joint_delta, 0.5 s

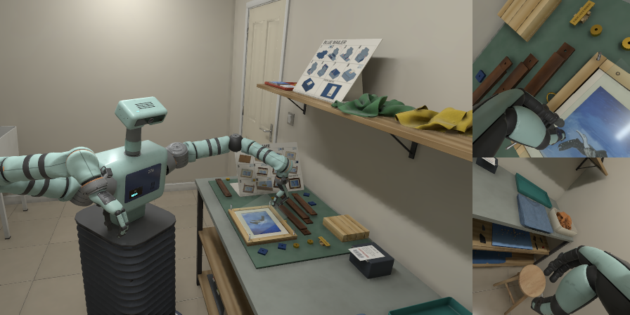R joints 65 119 -31 123 128 -79 57, 408 -357 1153, 0 0 -100, 100 3 0, 33, tips 13 17 105, 20 62 105, 6 62 105. L joints 85 81 -82 75 130 -97 93, 521 433 942, -38 -45 -81, -48 -65 59, 0, tips 13 -32 105, 21 -45 106, 5 -43 105. Torso joints 218. Base. Camera 1068 -812 1635, -50 80 -33, 84 54 5

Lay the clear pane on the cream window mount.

R501502499500501501499499t500500499m500500500 L418374523245603469328500t503486495i498506498m500503499 B500500500
